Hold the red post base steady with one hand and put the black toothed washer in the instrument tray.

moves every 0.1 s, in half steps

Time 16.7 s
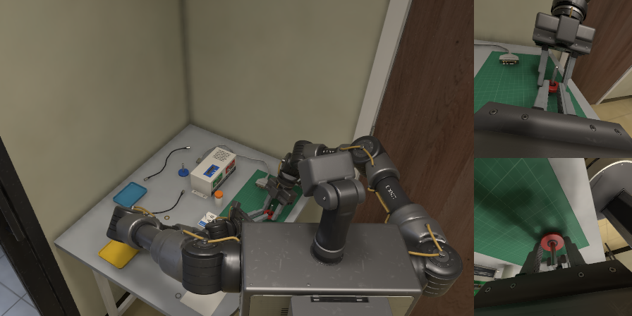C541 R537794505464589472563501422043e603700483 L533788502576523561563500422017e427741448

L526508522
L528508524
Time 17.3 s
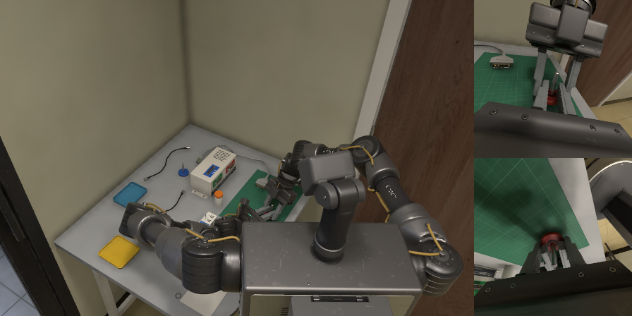C541 R537794505464589472563501422043e603700483 L540790507575523562563500423022e434743453

hold
R500498498 L500504498
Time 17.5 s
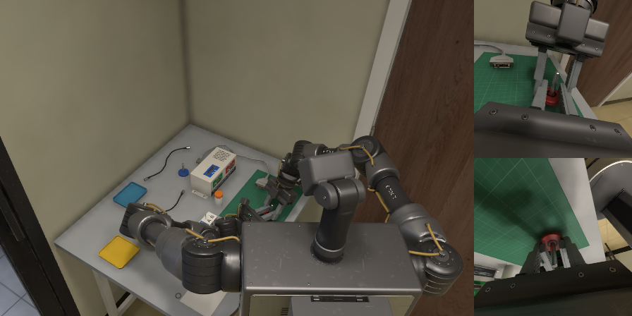C541 R537794505465589472563501422043e603700483 L540790507575523562563500423022e434744453

L500506498
L498508498
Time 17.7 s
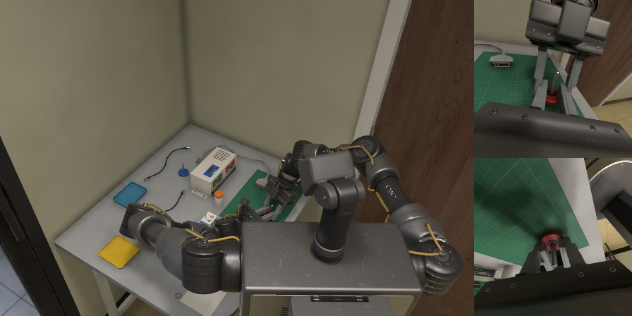C541 R537794505465589472563501423043e603700483 L540791507575523562563500423022e434744453

hold
L498504500
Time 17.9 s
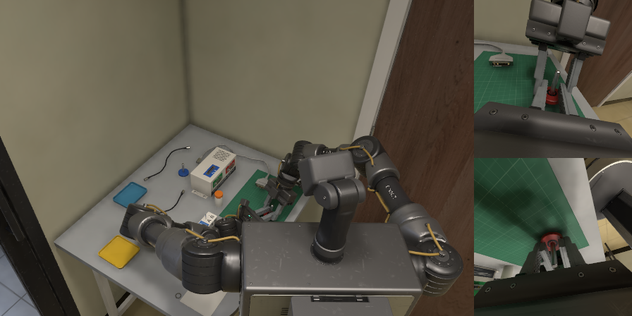C541 R537794505465589472563500423043e603700483 L540791507575523562563500423022e434744453

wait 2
L500504500498500500497
hold
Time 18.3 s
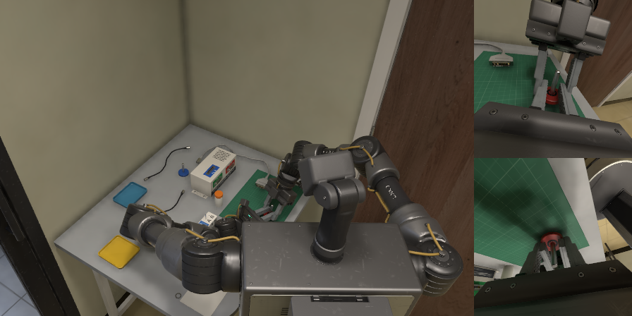C541 R537794505465589472563500422043e603700482 L540791507576523561563500422022e434744453

hold
R500496500500500500500
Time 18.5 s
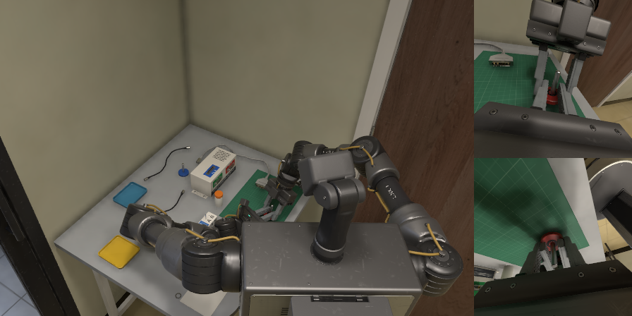C541 R537794505465589472563500422043e603700482 L540791507576523561563500422020e434744453

hold
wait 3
L500500500494500506500
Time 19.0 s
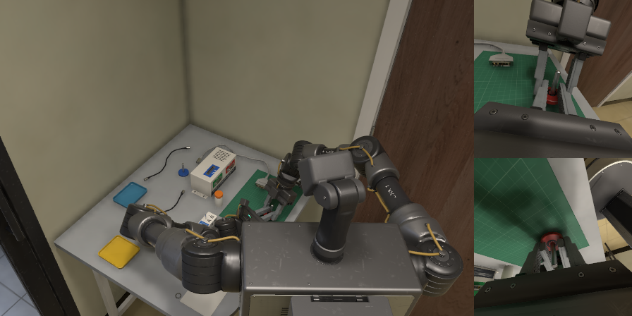C541 R537794505465589472563500422043e603700482 L540791507576523561563500423020e434744453

L500500500490500512500
L502498500488500514500
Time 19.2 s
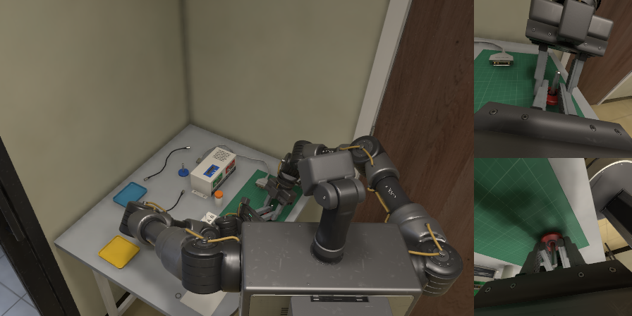C541 R537794505465589472563500422043e603700483 L540791508575528561563500423020e434742454

L502500500488500516500
L500500500488500516500
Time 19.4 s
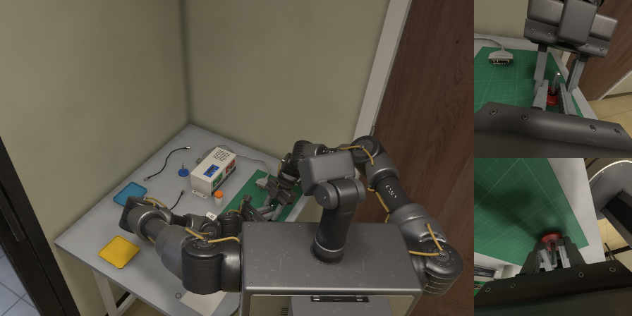C541 R537794505465589472563500422043e603700482 L540791507573532560563500423020e434738456

L500500500488500516500
L500498500492500510500
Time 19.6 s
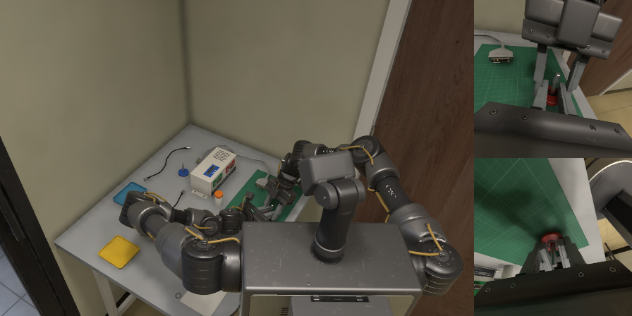C541 R537794505465589472563500422043e603700483 L540791508571541558563500423020e434735458

L502494500
L504486500
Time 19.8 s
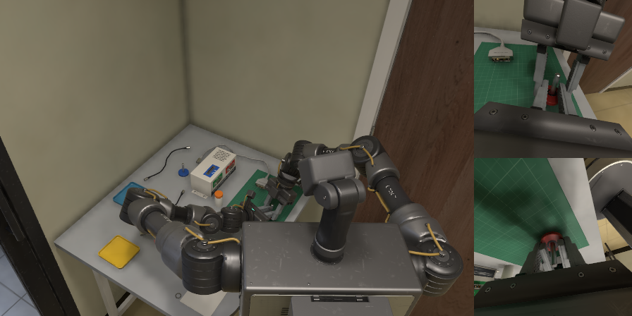C541 R537794505465589472563500422043e603700483 L540791507570543557563500423020e434734459

L504476504
L506470504
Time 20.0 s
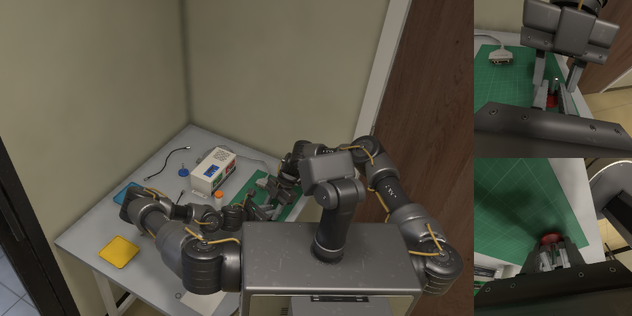C541 R537794505465589472563500422043e603700483 L541789508570543557563500423020e434732459

L506466504
L506464504
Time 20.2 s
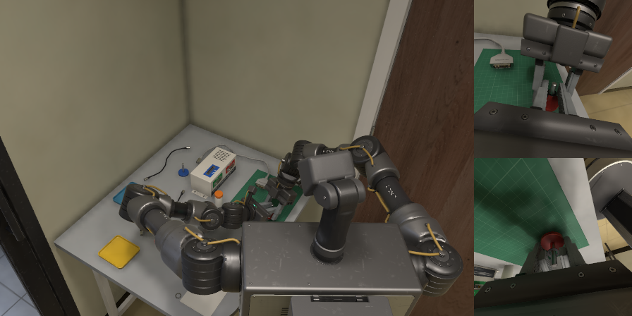C541 R537794505465589472563500422043e603700483 L541786508570543557563500423020e434730460

L504464504
L504470504e500474510
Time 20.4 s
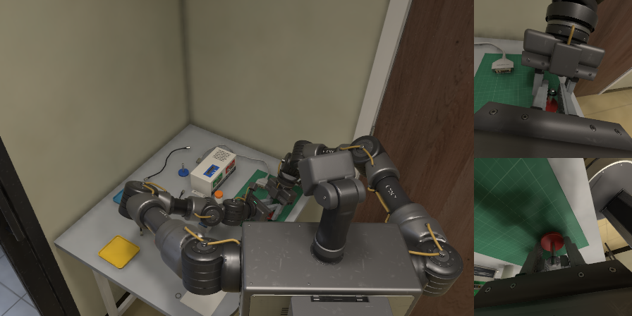C541 R537794505465589472563500422043e603700483 L542781509570543557563500423020e434728460

L504476502
L504488502
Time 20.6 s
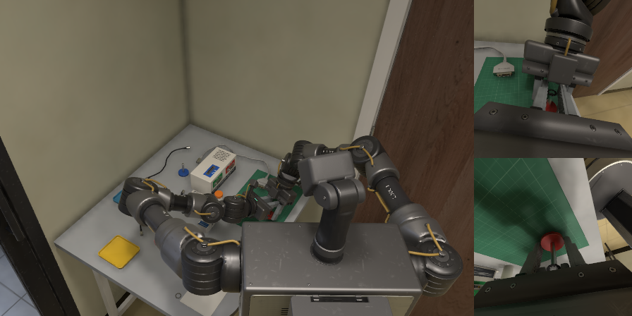C541 R537794505465589472563500422043e603700483 L542779509570543557563500423020e434725461

L502496500
hold
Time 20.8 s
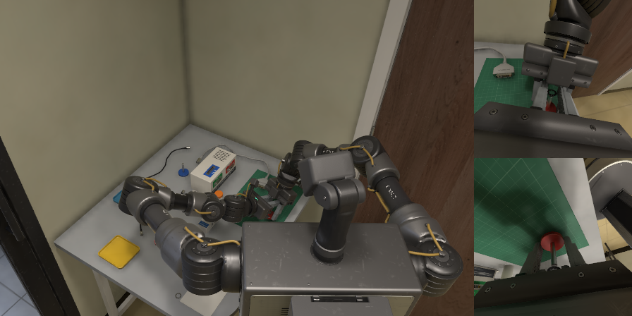C541 R537794505465589472563500422043e603700483 L542778509570543557563500423020e434725462

hold
L490496494
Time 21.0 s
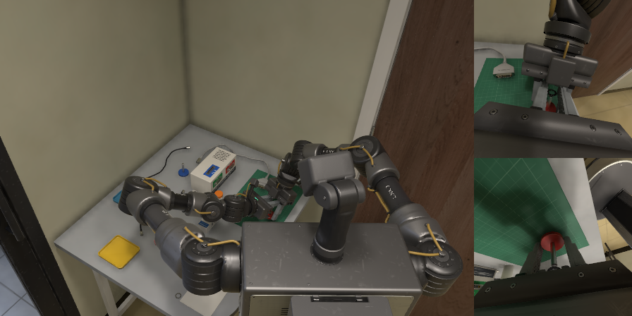C541 R537794505465589472563500422043e603700483 L542778509570543557563500423020e434725462

L478494486
L462490483
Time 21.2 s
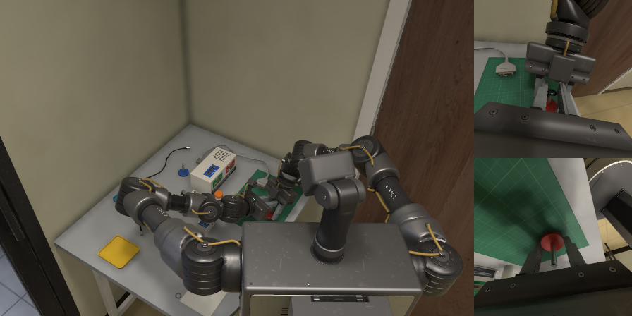C541 R537794505465589472563500422043e603700483 L540778508570543557563500423020e432725460

L448488483
R500500500502500498500 L430484487498498500500
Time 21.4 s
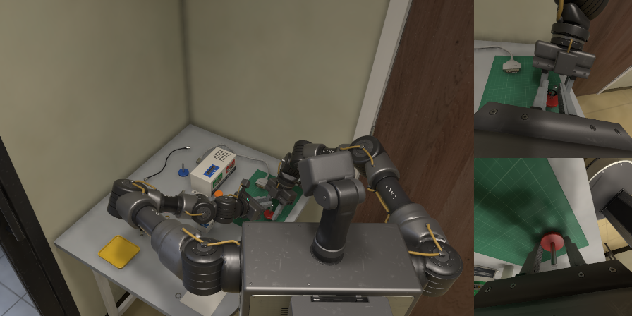C541 R537794505465589472563500422043e603700483 L533776506570543557563500423020e427723457

R500502500504500494500 L414482493498496500500e437466449
R500506500508500490500 L406480502500492502500e439464445
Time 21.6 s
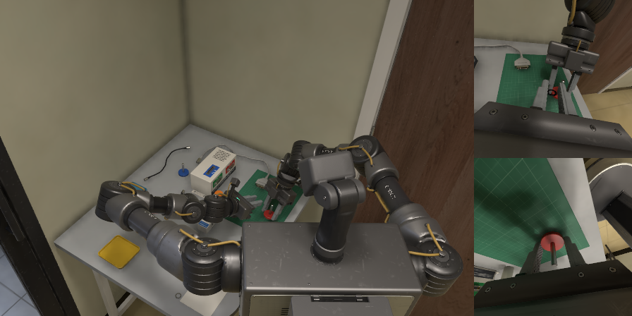C541 R537794505466590473563500422043e602700482 L526775505569543558565500424020e421720451

R500508498510500488500 L402480510500490502500e443464443
R500508498512500486500 L398482516498488502500
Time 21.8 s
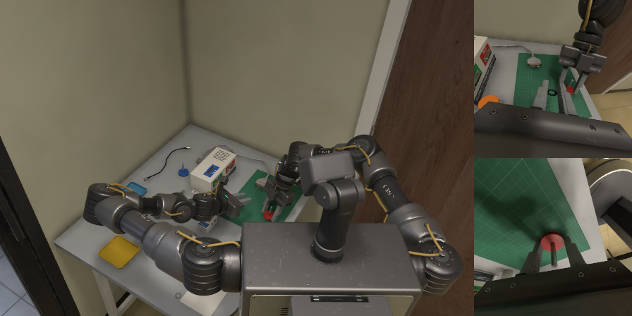C541 R537795505471593477563500422043e600699482 L514772507566544561568500427020e415716445

R500508500512500486500 L396484520498488502500
R500506500510500488500 L398488522498488500500
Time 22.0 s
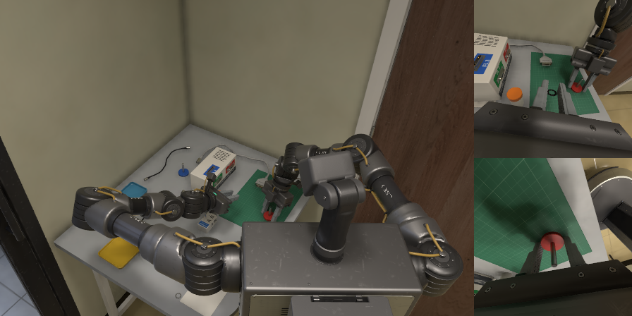C541 R537796505476595481563500422043e598698481 L503771509563545564571500430020e409713439

R502504500506500492500 L398492524498488500500
L398498524498486502500
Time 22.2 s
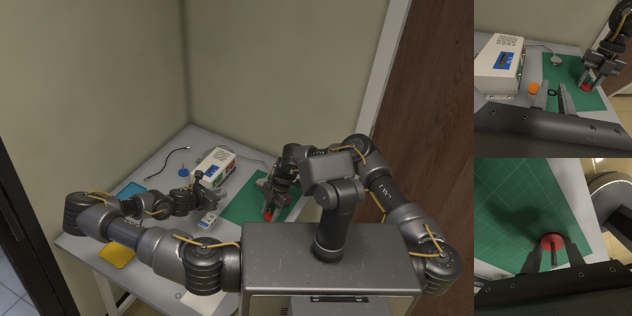C541 R537797505478596482563500422043e596697481 L492770511560545566574499433020e405712433

L398502524500486502500
R500500500 L398506524500486502500e479488458
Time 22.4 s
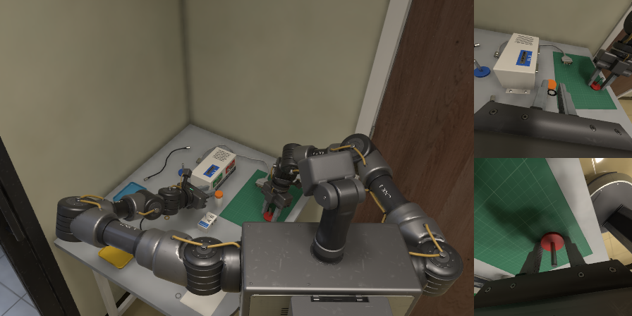C541 R537797505478596482563500422043e596697481 L481771513556545569578500437020e403711427

L398510524498488502500e485488468
L398510526498488502500
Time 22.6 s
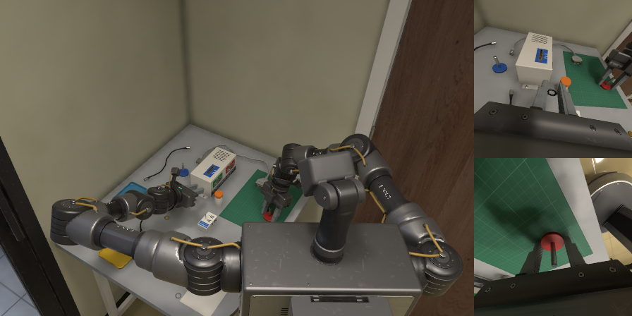C541 R537797505479596482563500422043e596697481 L471772516553546571580500440020e401709424

L398512526498486502500
L400514524498486502500
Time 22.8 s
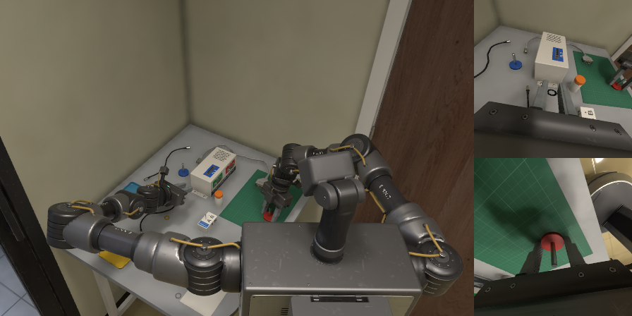C541 R537797505479596482563500422043e596697481 L460773519549547573583500444020e400709420

L400514524498488502500
L396514526500488502500
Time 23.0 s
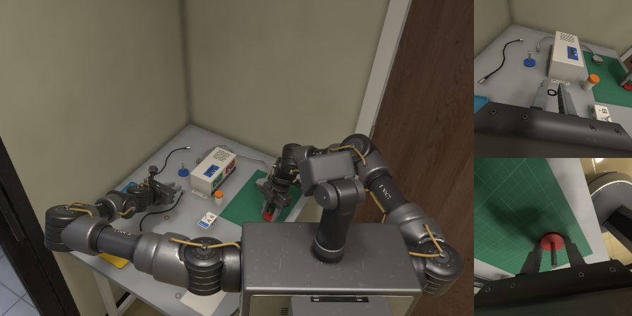C541 R537797505478596482563500422043e596697481 L450774521546548575585500448020e399709418

L396512526500486500500
L398512524498486500500
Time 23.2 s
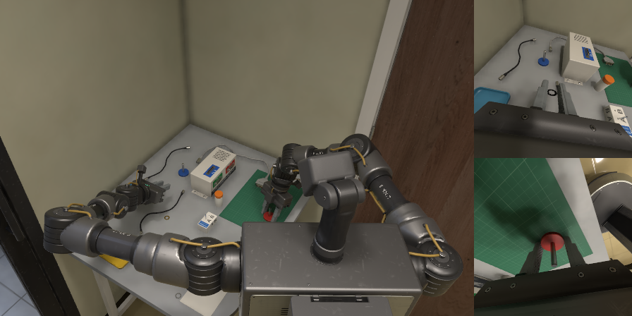C541 R537797505479596482563500422043e596697481 L439776524542548577588500452020e399709417

L400512524498486502500e502498506
L400514526498486502500
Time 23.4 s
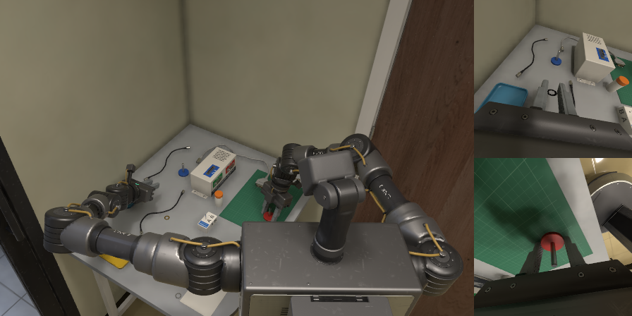C541 R537797505478596482563500422043e596697481 L428777526538549578590500456020e399709417

L400516526498488502500
L408524522498488500500
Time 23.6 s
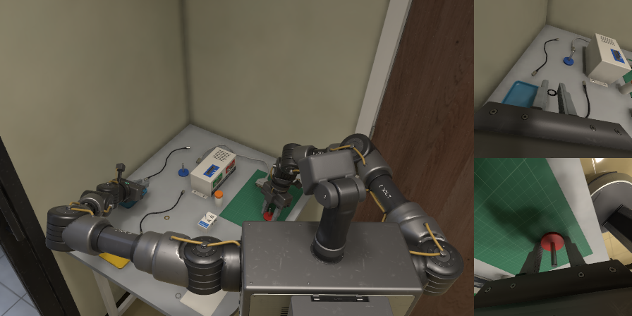C541 R537797505478596482563500422043e596697481 L418779529535550579592500460020e399710419

L416530519500488502500
L438538515500492502500
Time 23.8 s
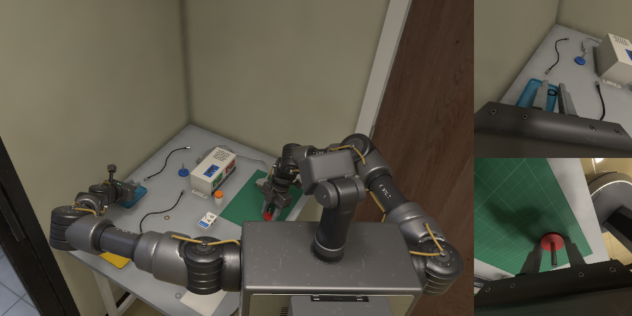C541 R537797505479596482563500422043e596697481 L412782530533550580593500463020e400712421

L458540511
L478534504500498500500
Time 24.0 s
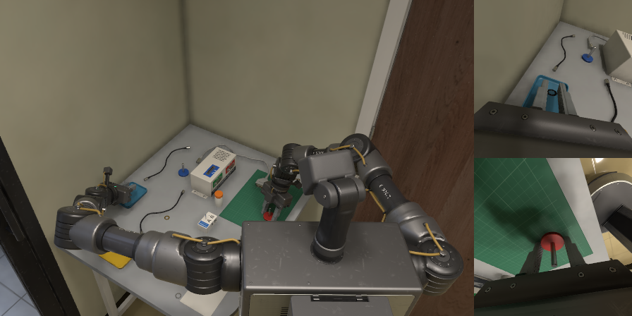C541 R537797505478596482563500422043e596697481 L406787532531550581593500464020e402715424

L490526502
L498514500
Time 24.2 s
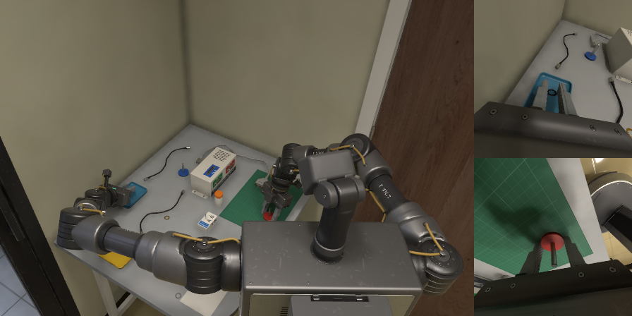C541 R537797505478596482563500422043e596697481 L406789532531550581593500464020e403717425

hold
hold
hold
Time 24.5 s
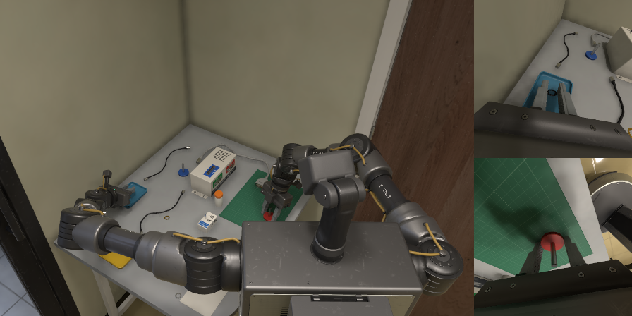C541 R537797505478596482563500422043e596697481 L406790532531550581593500464020e403718425

hold
L500510500
L500522500
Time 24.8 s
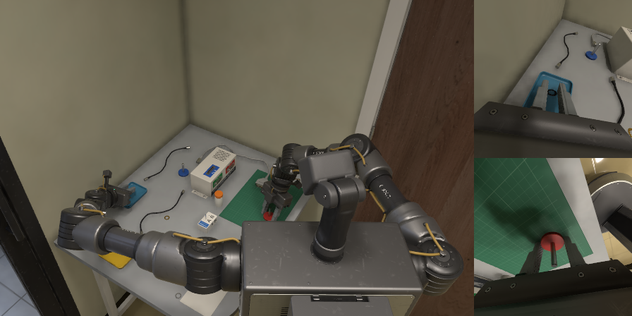C541 R537797505478596482563500422043e596697481 L406790532531550581593500464020e403718426

L502526500
L502522500
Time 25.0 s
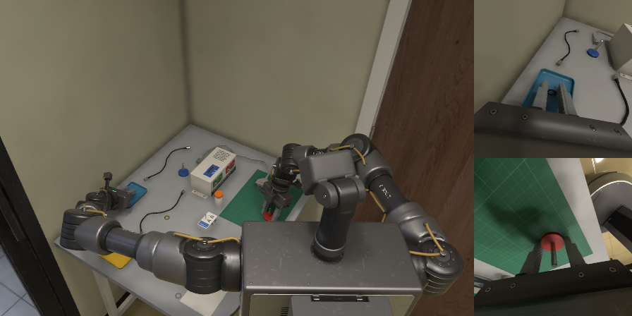C541 R537797505479596482563500422043e596697481 L406793532531550581593500464020e404720426

hold
hold
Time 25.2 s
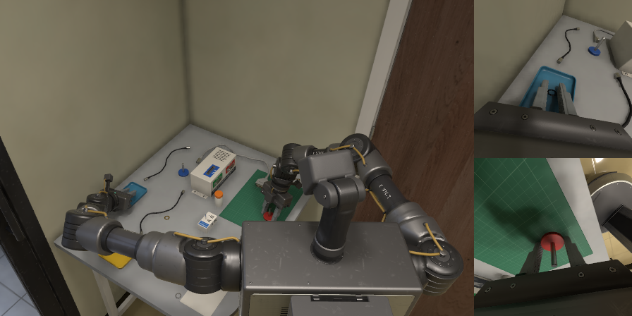C541 R537797505479596482563500422043e596697481 L406795532531550581593500464020e405721427

hold
hold
L500500500500500500514
